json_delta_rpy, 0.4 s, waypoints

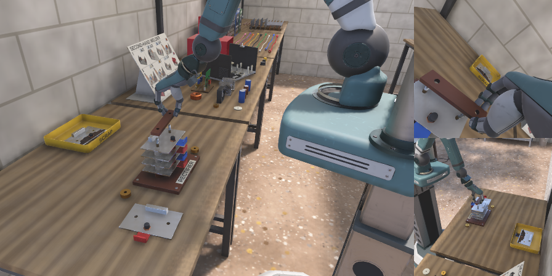R 522 78 189, 5 -8 -100, 97 26 3, 21, tips 15 27 124, 23 63 125, 7 64 125. Base. Camera -23 687 552, 48 -73 -49, -83 -56 2

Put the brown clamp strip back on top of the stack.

{"arm": {"position": {"x": -0.6, "y": 4.9, "z": -6.2}, "rotation": {"roll": -0.1, "pitch": 0.2, "yaw": 0.5}, "grip": 0.06, "thumb": {"thumb_x": 1.9, "thumb_y": 19.2, "thumb_z": -5.7}, "index": {"index_x": -1.5, "index_y": -10.3, "index_z": -3.3}, "middle": {"middle_x": -0.6, "middle_y": -9.2, "middle_z": -3.5}}, "base": {"forward": -0.1, "left": 0.0, "turn_left": 0.0}}
